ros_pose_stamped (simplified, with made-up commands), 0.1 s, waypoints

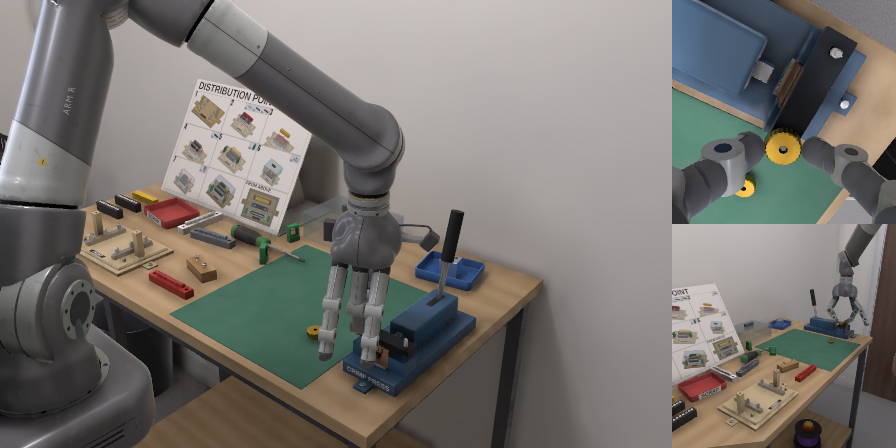R 479 -158 87, 0 0 -100, -89 -46 0, 26, tips 0 -26 174, 30 110 168, 0 23 176, -30 110 168. Camera -176 -710 637, 66 62 -42, 68 -73 0
pose: {position: {x: 0.4789, y: -0.1585, z: 0.0867}, orientation: {x: -0.854, y: 0.520, z: 0.002, w: 0.000}}
gripper: {position: 0.0263}
thumb: {thumb_x: 0.0000, thumb_y: -0.0264, thumb_z: 0.1742}
index: {index_x: 0.0303, index_y: 0.1100, index_z: 0.1677}
middle: {middle_x: 0.0000, middle_y: 0.0232, middle_z: 0.1764}
ring: {ring_x: -0.0303, ring_y: 0.1095, ring_z: 0.1680}

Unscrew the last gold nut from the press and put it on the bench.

pose: {position: {x: 0.4789, y: -0.1575, z: 0.0896}, orientation: {x: -0.680, y: 0.734, z: 0.001, w: 0.000}}
gripper: {position: 0.0260}
thumb: {thumb_x: 0.0000, thumb_y: -0.0258, thumb_z: 0.1741}
index: {index_x: 0.0303, index_y: 0.1121, index_z: 0.1666}
middle: {middle_x: 0.0000, middle_y: 0.0221, middle_z: 0.1762}
ring: {ring_x: -0.0303, ring_y: 0.1116, ring_z: 0.1668}
